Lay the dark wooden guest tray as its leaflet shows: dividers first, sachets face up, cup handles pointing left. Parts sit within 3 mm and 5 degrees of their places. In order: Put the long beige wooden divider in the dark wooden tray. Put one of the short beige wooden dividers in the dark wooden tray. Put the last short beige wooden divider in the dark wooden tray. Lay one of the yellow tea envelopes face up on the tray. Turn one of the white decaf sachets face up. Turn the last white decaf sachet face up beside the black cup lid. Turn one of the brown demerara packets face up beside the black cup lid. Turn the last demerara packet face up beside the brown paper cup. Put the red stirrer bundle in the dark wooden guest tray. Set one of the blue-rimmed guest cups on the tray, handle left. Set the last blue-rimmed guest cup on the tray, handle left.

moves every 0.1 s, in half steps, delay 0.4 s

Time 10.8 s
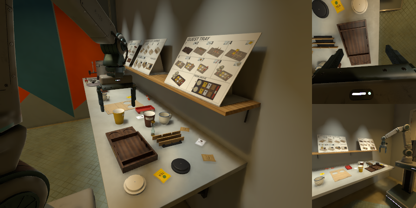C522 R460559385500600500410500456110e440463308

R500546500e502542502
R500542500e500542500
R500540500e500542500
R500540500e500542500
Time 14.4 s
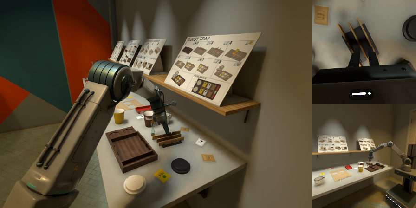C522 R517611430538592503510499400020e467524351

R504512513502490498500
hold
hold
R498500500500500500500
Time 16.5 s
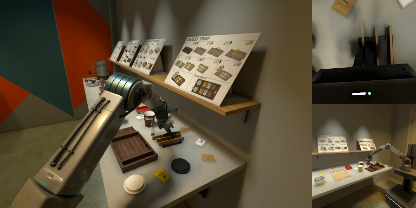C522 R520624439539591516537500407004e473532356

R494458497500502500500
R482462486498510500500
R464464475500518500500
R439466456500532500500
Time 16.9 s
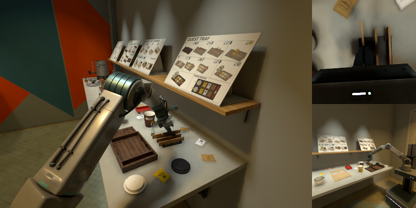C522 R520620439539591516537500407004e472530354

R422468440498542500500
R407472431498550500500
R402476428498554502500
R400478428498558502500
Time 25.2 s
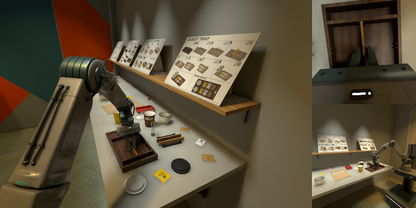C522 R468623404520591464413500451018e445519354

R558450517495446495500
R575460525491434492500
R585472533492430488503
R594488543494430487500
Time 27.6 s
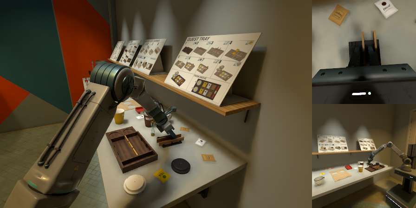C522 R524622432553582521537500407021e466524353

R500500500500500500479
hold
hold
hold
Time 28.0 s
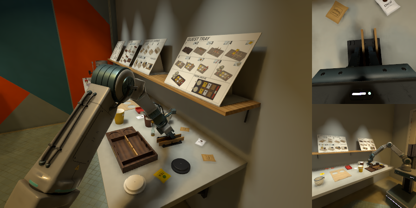C522 R524623432553582521537500407021e466525353

R500496500
R500484500
R500468500
R498458500
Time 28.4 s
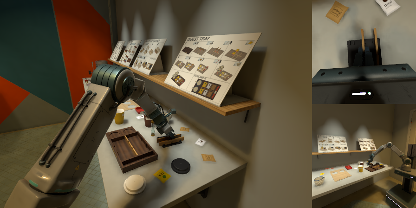C522 R524623432553582521537500407004e466525353

R494456499
R473456493500498500500
R446456483
R412458473
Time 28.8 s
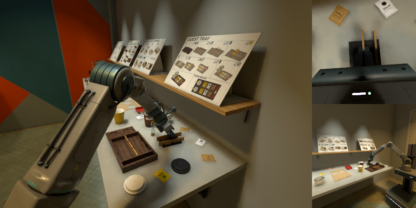C522 R524618432553582521537500407004e466522351

R386462466498498500500
R371466463498496502500
R366472464498494502500
R366484468497490504500
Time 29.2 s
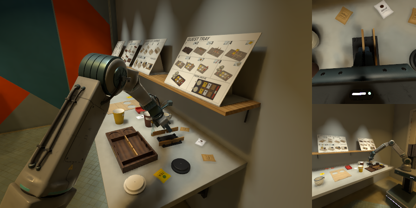C522 R513609429553582522538501407004e459515345

R368500477497486506500
R389528485497486506500
R416548492497488506500e488506512
R452554497497494504500
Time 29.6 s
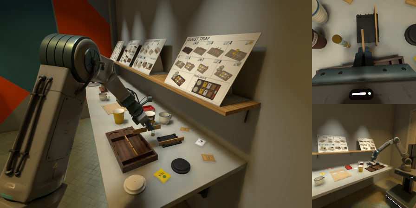C522 R486603422551582524543500410004e446506335

R478544498
R492526498
hold
hold
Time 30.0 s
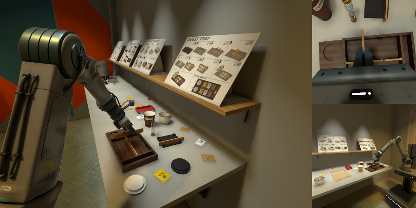C522 R468611420547584527550500413004e442506336

hold
hold
R502504502
R502508502
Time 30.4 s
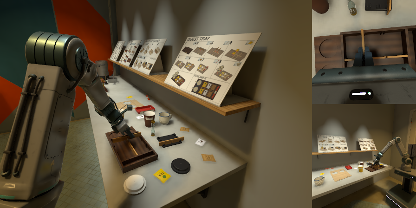C522 R467614419547584527550500413004e442507338

R502512502500498502500
R502512500
R502512500
R500510500
R502506502
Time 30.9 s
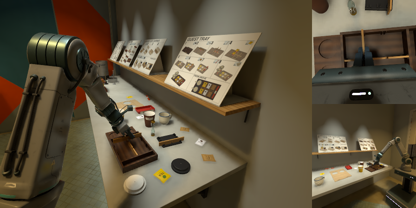C522 R467616420546585527550500413004e442507339

R504504503501500496500
R502504502503500494500
R500506500503500493500
R500510500
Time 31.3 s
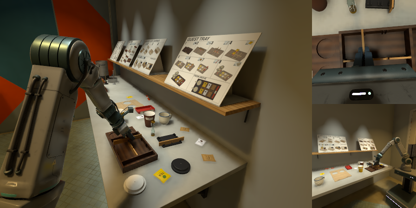C522 R467618420546585527550500414004e443508340

R500512500502500498500
R500512500
R500510498
R500512498
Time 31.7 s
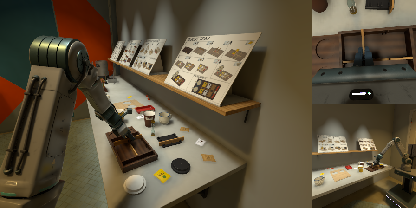C522 R467619420549582528550500413004e441509341

R500512498
R500512500
R500510500
R500506500
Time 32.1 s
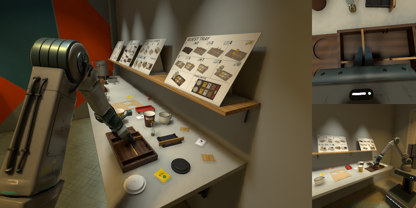C522 R467621420549582529550501413004e440510343

hold
R500504500498500500500
hold
hold
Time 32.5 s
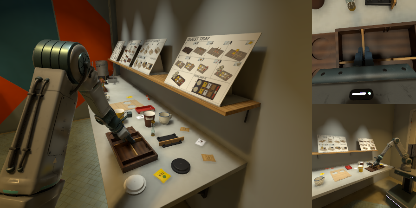C522 R467623420550582529550501413004e440510344

R500500500
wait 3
R500500500500500500514
hold
hold
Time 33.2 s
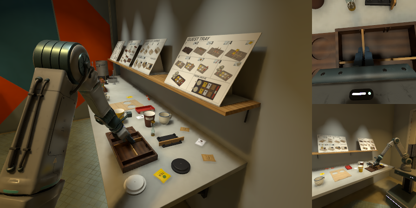C522 R467623420550582528550500413004e440510344

hold
R500498500
R500486500
R500472500
R502456500
R508446500500502502500
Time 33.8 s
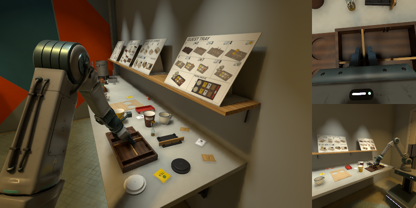C522 R467623420550582528550500413018e440510344

R531446498497508506500
R559458499494514511500
R595480504493514513500
R619496507495512513503
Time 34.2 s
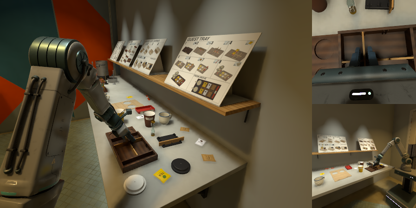C522 R467616420550582528550500413018e441507339

R628506511496508511500
R630508515496506509500
R628510514497504506500
R624512514499502504500
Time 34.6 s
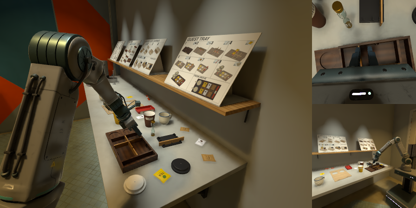C522 R482609420546586521542500409018e450508337

R606516512499502504500
R586520510
R557522509
R536522505502500500500
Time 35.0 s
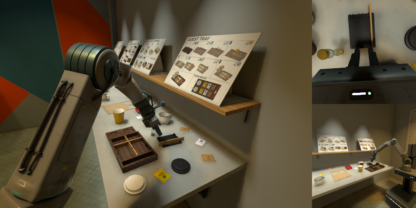C522 R510611423541590516538500408021e465515341

R516514501
hold
hold
hold
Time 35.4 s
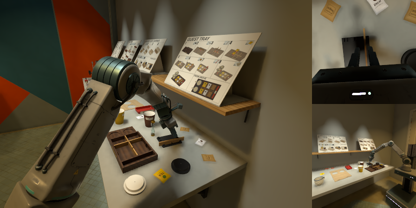C522 R526615425539591516537500407021e473521344

R498516500
R496530499498502500500
R496536499
R498530500
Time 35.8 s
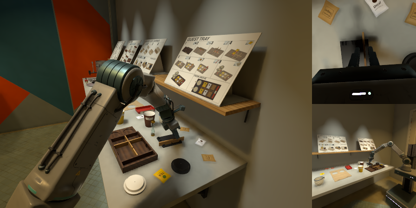C522 R527617425539591516537500407021e473521345

R500518498
hold
hold
hold
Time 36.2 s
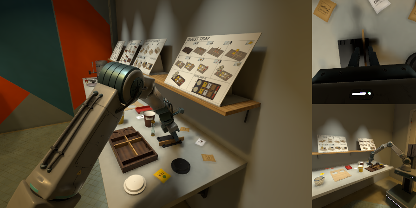C522 R526622425539591515536500407021e474524347

hold
R500500500500500500479
hold
hold
hold
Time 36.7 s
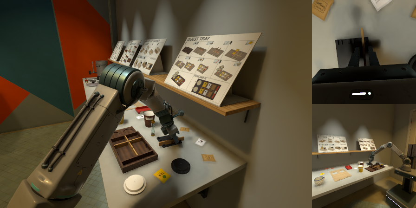C522 R526624425539591515537500407021e474524347

R500492500
R500478500
R498462500
R496452499
R479450492500498500500
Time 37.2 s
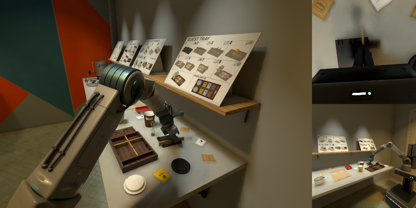C522 R526623425539591515537500407004e474524347

R451454480
R419460468500496500500
R395466461498496502500
R384472457498496502500e446450451
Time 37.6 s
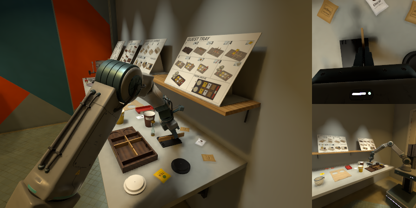C522 R525614424539591515537500407004e472520344

R380478454498494502500e445454449
R383484453499492504500
R382494455499490504500
R397512462497490504500
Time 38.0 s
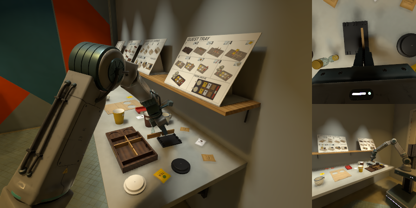C522 R504607417539591517540500408004e460509335

R422532473497488506500
R450544486497490506500
R475544493
R490532498
